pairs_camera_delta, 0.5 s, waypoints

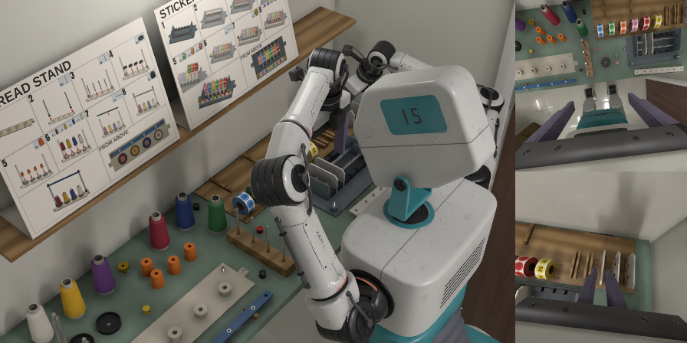R 248 -192 2153, -34 48 81, 65 -51 57, 20. L 141 -17 1589, 2 75 66, 64 -52 57, 128. Base. Camera 1382, -2 -75 -66

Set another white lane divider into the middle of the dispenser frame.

R: position x=-20 y=+23 z=+53 rotation rx=+0.4 ry=-0.6 rz=+0.0 | L: position x=+0 y=+0 z=+0 rotation rx=+0.0 ry=+0.0 rz=+0.0
